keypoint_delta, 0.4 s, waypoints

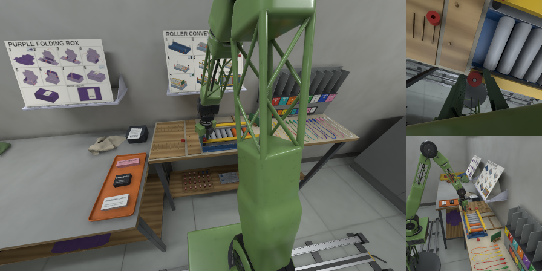R 6 552 578, -6 99 9, 77 -1 64, 36. Base. Camera 627, 0 66 75, 100 0 0

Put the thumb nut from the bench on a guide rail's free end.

R504484501501500499498499502 B500500500
